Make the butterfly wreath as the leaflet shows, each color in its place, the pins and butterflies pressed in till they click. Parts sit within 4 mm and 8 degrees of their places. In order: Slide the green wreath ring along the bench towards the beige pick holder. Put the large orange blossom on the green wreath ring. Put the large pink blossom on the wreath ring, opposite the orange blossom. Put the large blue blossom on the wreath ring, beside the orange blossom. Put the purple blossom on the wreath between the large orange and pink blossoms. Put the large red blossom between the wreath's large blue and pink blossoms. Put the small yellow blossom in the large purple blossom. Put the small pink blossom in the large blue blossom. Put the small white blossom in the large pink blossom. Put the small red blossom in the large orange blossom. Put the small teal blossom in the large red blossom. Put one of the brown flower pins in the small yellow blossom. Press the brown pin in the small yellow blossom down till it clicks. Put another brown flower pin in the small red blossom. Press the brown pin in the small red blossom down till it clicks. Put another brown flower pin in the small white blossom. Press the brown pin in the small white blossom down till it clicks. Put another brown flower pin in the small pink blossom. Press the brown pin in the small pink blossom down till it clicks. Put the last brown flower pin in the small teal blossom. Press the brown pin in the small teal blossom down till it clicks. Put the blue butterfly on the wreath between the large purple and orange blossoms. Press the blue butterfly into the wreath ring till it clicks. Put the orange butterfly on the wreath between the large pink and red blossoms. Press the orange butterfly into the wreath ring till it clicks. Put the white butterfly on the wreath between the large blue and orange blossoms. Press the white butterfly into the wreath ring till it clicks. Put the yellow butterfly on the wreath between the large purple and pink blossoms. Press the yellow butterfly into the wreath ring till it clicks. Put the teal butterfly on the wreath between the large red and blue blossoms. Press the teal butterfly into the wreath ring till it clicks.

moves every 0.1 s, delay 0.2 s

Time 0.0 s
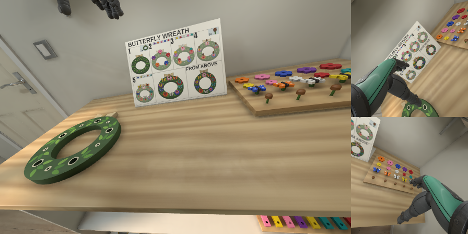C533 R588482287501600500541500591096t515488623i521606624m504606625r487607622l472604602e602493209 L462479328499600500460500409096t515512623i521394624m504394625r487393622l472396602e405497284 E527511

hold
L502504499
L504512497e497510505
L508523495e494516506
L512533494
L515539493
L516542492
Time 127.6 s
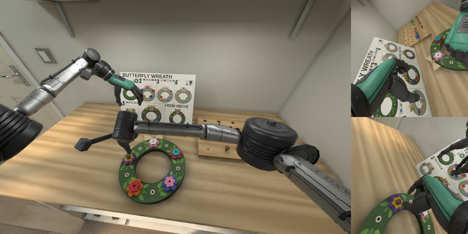C539 R454597324499600501447499585014t515526624i515567625m506543574r490540566l479539560e554553294 L444574370500600500400500491078t515500624i521407625m504407625r488407622l473409608e409542291 E503532

R553499503500504500500e548500493
R553500503499505500500e548500490
R553500503499505499500e546498487
R553501503500505499500e545498483
R553500503500506500500e544497480
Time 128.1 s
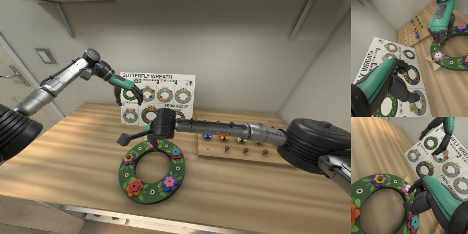C539 R483596326499600501454499589014t515526624i515567625m506543574r490540566l479539560e579552290 L444574370500600500400500491078t515500624i521407625m504407625r488407622l473409608e409542291 E503532

R553501502499506500500e543496477
R553501503499506499500
R553500504500506499500
R553500503500506500500
R553500502500506500500
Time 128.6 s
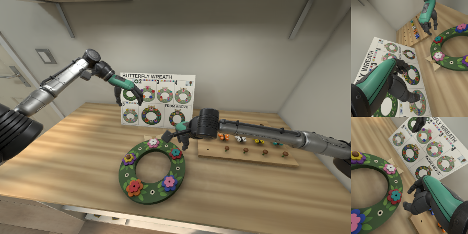C539 R509596327499600501464499593014t515526624i515567625m506543574r490540566l479539560e598551280 L444574371500600500400500491078t515500624i521407625m504407625r488407622l473409608e409542291 E503532

R552500503500505499500e531489467
R552500504500504499500
R552500503500504500500
R552503503500504500500
R549506503
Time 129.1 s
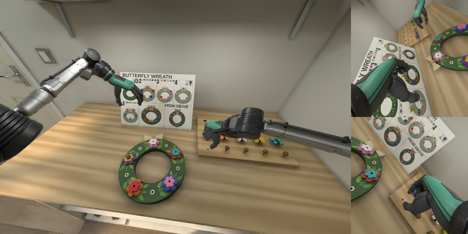C539 R540596329499600501474498596014t515526624i515567625m506543574r490540566l479539560e619546257 L444574370500600500400500491078t515500624i521407625m504407625r488407622l473409608e409542291 E503532

R536509502
R521511501
R509508501
R503503500
hold
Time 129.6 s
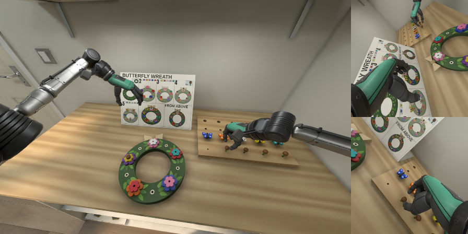C539 R557601330499600501475498597014t515526624i515567625m506543574r490540566l479539560e624544246 L444574371500600500400500491078t515500624i521407625m504407625r488407622l473409608e409542291 E503532

hold
hold
R499509500499501500500
R499517500t500502500i500497500
R500515500t500505500i500495500
R501507500
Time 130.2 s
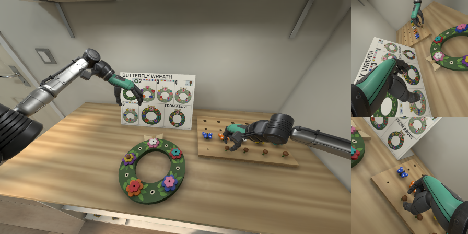C539 R557604330499600500476499597014t515526624i515567625m506543574r490540566l479539560e624545247 L444574371500600500400500491078t515500624i521407625m504407625r488407622l473409608e409542291 E503532

R500503499t500504500i501495500
Rt500504500i501495500
Ri501495500
Rt500501499i500497499
Rt501506498i501493497m500500498r500500498l500500498
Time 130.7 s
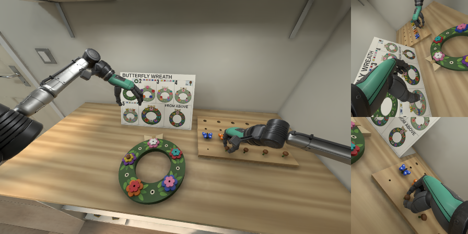C539 R557607330499600501476499597006t515531625i516561626m506543574r490540566l479539560e624546247 L444574371500600500400500491078t515500624i521407625m504407625r488407622l473409608e409542291 E503532

Rt501510497i501490496m500500497r500500497l500500497
Ri501492497l501500497
R500499500i501492498m500500497r500500497l501500497
Rm500500497r500500497
Rm500500497l500500498
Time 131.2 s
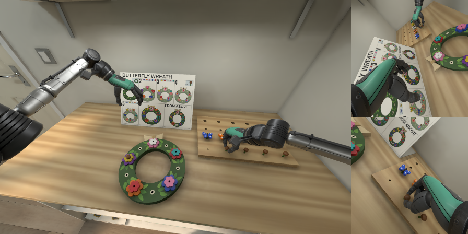C539 R557607330499600500476499597005t515531624i516560625m507544571r490540563l479539557e623546247 L444574371500600500400500491078t515500624i521407625m504407625r488407622l473409608e409542291 E503532

Rm500500497r500500497l500500498
hold
R500499500m500500497r500501497l500501498
R500496500
R500492500m500500497l500501498
R500488499m500500497r499501498
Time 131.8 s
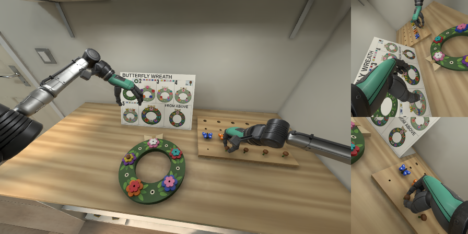C539 R557606330499600501476499597005t515532624i516560625m507544567r490540559l479539553e623546247 L444574371500600500400500491078t515500624i521407625m504407625r488407622l473409608e409542291 E503532

R499483499
R494477497
R485473493500499500500m500501499r500502499l500501499e499492505
R470478487e495495514
R457486482500498500500
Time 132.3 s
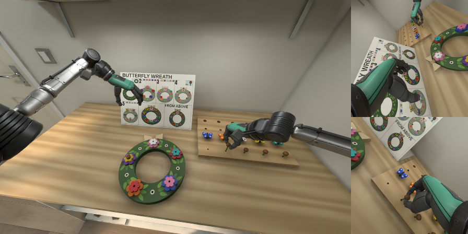C539 R555597329499600501476499597005t515532624i516560625m507544563r490541557l479540551e624543247 L444574371500600500400500491078t515500624i521407625m504407625r488407622l473409608e409542291 E503532

R451494480500497500500
R450497480500497500500
R450499480500497500500
R450499480500497500500e475507536
R451500479500497500500
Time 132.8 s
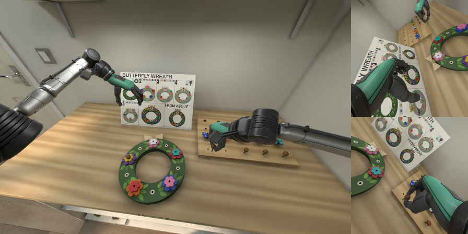C539 R534592320499600501472499596006t515532624i516560625m507545563r490543556l478541551e618545258 L444574370500600500400500491078t515500624i521407625m504407625r488407622l473409608e409542291 E503532

R450500479500497500500
R450500479499497501500
R450499479500497501500
R451499479500497500500e454505530
R451499479500497500500e451503527
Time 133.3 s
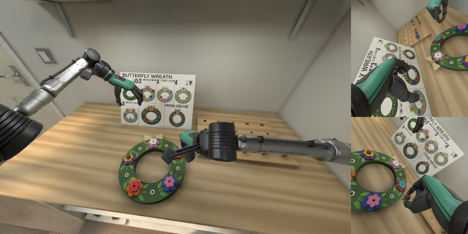C539 R504592308499600501467499594006t515532624i516560625m507545563r490543556l478541551e596551281 L444574371499600500400499491078t515500624i521407625m504407625r488407622l473409608e409542291 E503532

R450499480500497500500e448504523
R450500480e446505518
R451502480500498501500e445504512
R454505480
R466509485
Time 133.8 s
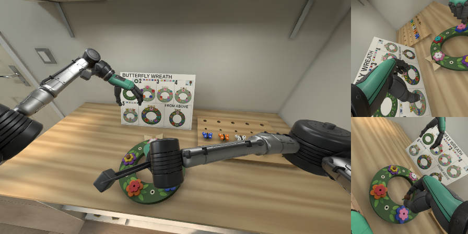C539 R477592297499600501462499593006t515532624i516560625m507545563r490543556l478541551e567553292 L444574371500600500400500491078t515500624i521407625m504407625r488407622l473409608e409542291 E503532

R479511491
R492508496
hold
hold
hold
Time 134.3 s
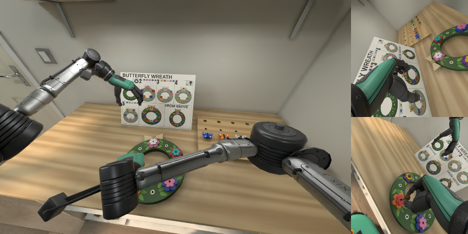C539 R464596292498600501461499592006t515532624i516560625m507545563r490543556l478541551e556556293 L444574371500600500400500491078t515500624i521407625m504407625r488407622l473409608e409542291 E503532

hold
R500503500502499500500
R501506501
R501507501
R500508500
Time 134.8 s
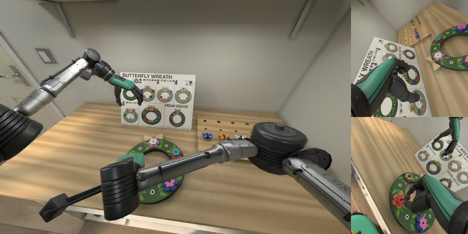C539 R464597292498600502461497592006t515532624i516560625m507545563r490543556l478541551e557556293 L444574371500600500400500491078t515500624i521407625m504407625r488407622l473409608e409542291 E503532

R499510500501500500500
R499511499
R500511499
R500510500t500506498i501493498
R500507500t500502499i500498499
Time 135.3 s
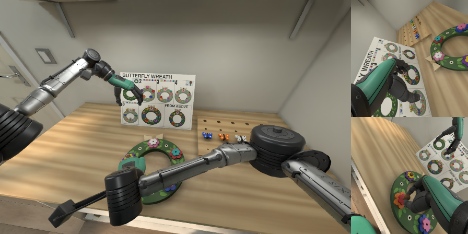C539 R464602292498600503460496592005t515532624i516560625m507545563r490543556l478541551e557559292 L444574371500600500400500491078t515500624i521407625m504407625r488407622l473409608e409542291 E503532

Rt500499500i500501500
Rt500499500
Rt501498500i500502500
Rt501497500i500502500
Rt500498500
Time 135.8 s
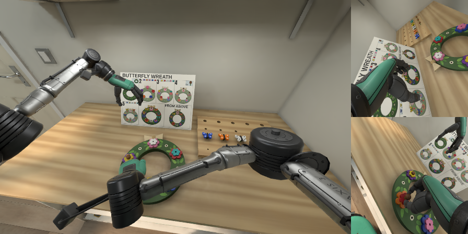C539 R464605292498600503460496592007t515531624i515561625m507545563r490543556l478541551e557559292 L444574371500600500400500491078t515500624i521407625m504407625r488407622l473409608e409542291 E503532

Ri500503500m500500502r500498502l500499502
Rm500499507r500498506l500498505
Rt500500501m500500506r500500505
Rm500497506r500499503
Rm499498504r500500502l501500502
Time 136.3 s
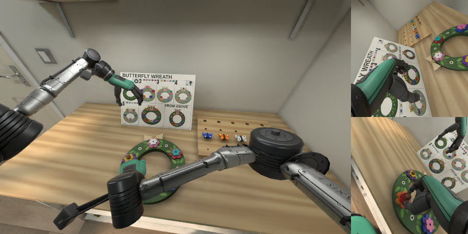C539 R464605292498600503461496592011t515528624i516565625m507544565r490541558l478540553e557559292 L444574371500600500400500491078t515500624i521407625m504407625r488407622l473409608e409542291 E503532

Rm499500505r500500502
R501498500r500500502l501500502
R501488500m500501502r500500502e500492503
R500479501r500500502l500500502e499489504
R496483507498500500500m500500501r500500502l500500502e497492502
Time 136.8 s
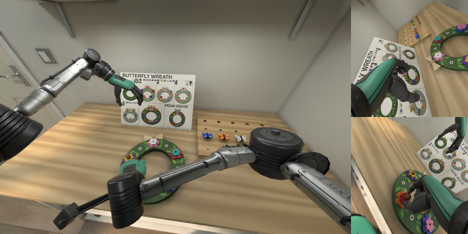C539 R464604292498600503461496592011t515528625i516566625m506543573r490541563l479539557e557558292 L444574371500600500400500491078t515500624i521407625m504407625r488407622l473409608e409542291 E503532

R493493514497500499500
R495503511r500499501
R498508503
R500512500
R500517500
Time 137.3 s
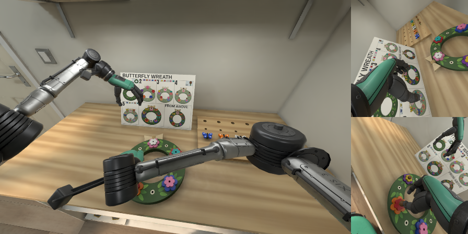C539 R462599296499600501460499592011t515528625i516566625m506543574r490540566l479539559e556556293 L444574371500600500400500491078t515500624i521407625m504407625r488407622l473409608e409542291 E503532

R500520500
R500521501
R500517502
R501517502t503505499
R501511502t504506500
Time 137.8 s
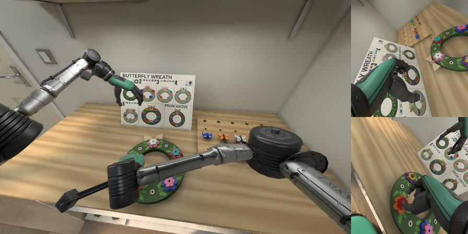C539 R461604296499600500460499592015t512525624i516566625m506543574r490540566l479539559e555559293 L443574371499600500400499491078t515500624i521407625m504407625r488407622l473409608e409542292 E503532

R501503503
R500495503t504506500e500495502
R500490502t504507500e500492502
R500492500t503507499
R500496499t500501500
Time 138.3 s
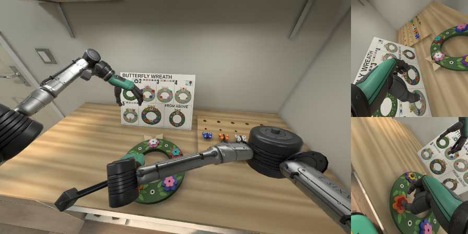C539 R462602296499600500461500592012t515528625i516566625m506543574r490540566l479539559e556557292 L444574370500600500400500491078t515500624i521407625m504407625r488407622l473409608e409542291 E503532

Rt498497500
hold
R501499500t498495500i499502500
R506493502t499496500
R515488504500501500500t500497500
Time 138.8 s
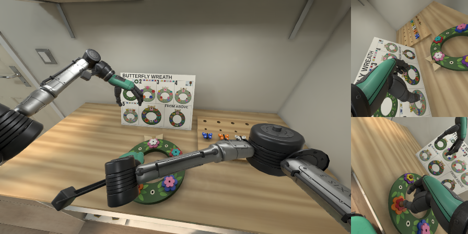C539 R462601296499600501461499592010t515529624i516566625m506543574r490540566l479539559e556557293 L444575371500600500400500491078t515500624i521407625m504407625r488407622l473409608e409542291 E503532

R529489508500502500500i500501500
R542493511500503500500
R549496513500503500500e549494492
R551499514500504500500e551493488
R550500514500505500500e550494483
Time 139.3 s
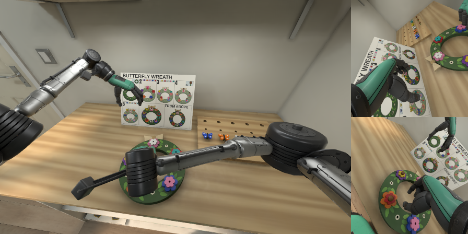C539 R476597300499600501464499593014t515526624i515568625m506543575r490540566l479539559e573555291 L444575371500600500400500491078t515500624i521407625m504407625r488407622l473409608e409542291 E503532

R550500513500505499500e548495479
R550500513500505499500e546494475
R550501514500505500500e544493471
R550500514500506500500e542491468
R550500514500506500500e538490466
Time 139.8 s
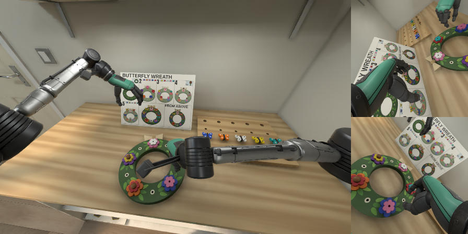C539 R504596307499600501472498596014t515526624i515568625m506543575r490540566l479539559e600551278 L444574371500600500400500491078t515500624i521407625m504407625r488407622l473409608e409542291 E503532

R550500514500506499500
R550500513499506499500
R550500513500505500500
R550500514500505500500
R550500514500505500500
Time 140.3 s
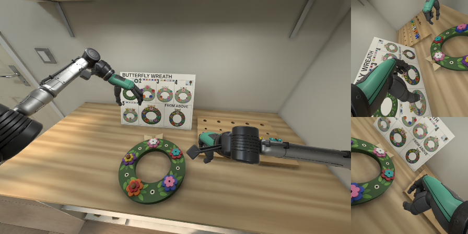C539 R529596314499600501482499598014t515526624i515568625m506543575r490540566l479539559e615547263 L444574370500600500400500491078t515500624i521407625m504407625r488407622l473409608e409542291 E503532

R550500514500505500500
R550500513500505500500
R550500513500504500500
R549502514500503500500
R545506513500502499500
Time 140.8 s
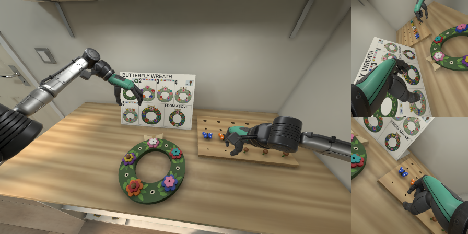C539 R559596322498600501492499600014t515526624i515568625m506543575r490540566l479539559e626541239 L444574370500600500400500491078t515500624i521407625m504407625r488407622l473409608e409542291 E503532

R533510509
R520512505
R509508502
hold
hold
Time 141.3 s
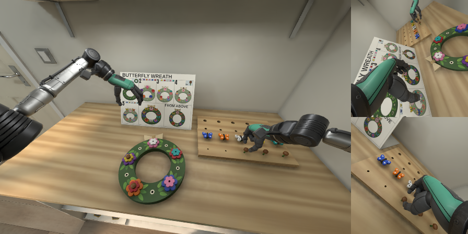C539 R577600327499600501494499600014t515526624i515568625m506543575r490540566l479539559e627539233 L444574370500600500400500491078t515500624i521407625m504407625r488407622l473409608e409542291 E503532

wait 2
R500500500
R500501500
R500508500
R499515500t500503500i500497500
R499513500t500505500i500495500
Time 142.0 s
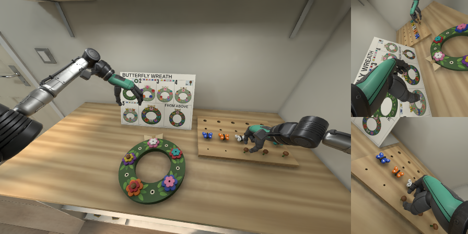C539 R577601328499600501494499600014t515526624i515568625m506543575r490540566l479539559e627539234 L444574370500600500400500491078t515500624i521407625m504407625r488407622l473409608e409542291 E503532

R500508500i500495500
Rt500504500i500495500
Rt500504500i500495500
Rt500504500i501495500
Rt500502499i500497499
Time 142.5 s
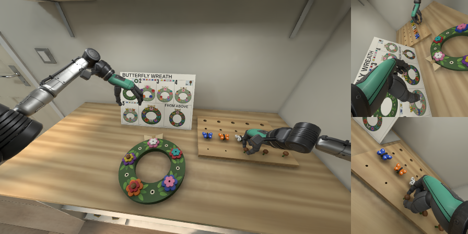C539 R577606328499600501494499600006t515531624i515562626m506543574r490540566l479539559e627541235 L444574370500600500400500491078t515500624i521407625m504407625r488407622l473409608e409542291 E503532

Rt500506498i501493497m500500498r500500499l500500499
Rt501510497i501490496m500500497r500500497l501500497
hold
Rm500500497r500500497
Rm500500497r500500497l501500498
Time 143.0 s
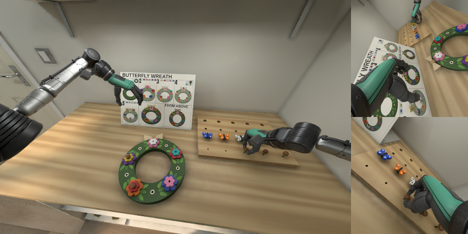C539 R577606328499600501494499600005t515532624i516560625m506544572r490540563l479539557e627541235 L444574370500600500400500491078t515500624i521407625m504407625r488407622l473409608e409542291 E503532

Rt501510497m500500497l500500498
Rm500500497r500500497l500500498
Rm500500497r500500497l500500498
hold
R500497500m500500497r500501498l500501498
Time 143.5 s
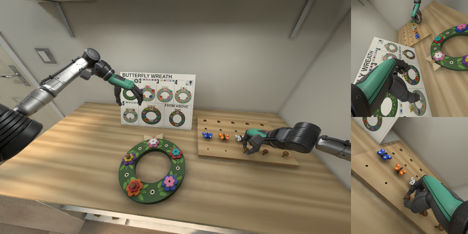C539 R577606328499600501494499600005t515532624i516560625m506544568r490540559l479539554e627541234 L444574370500600500400500491078t515500624i521407625m504407625r488407622l473409608e409542291 E503532

R500493500
R500487500
R499482500m500501497r499501499l500501499
R492476500
R483472501500499500500e498495510
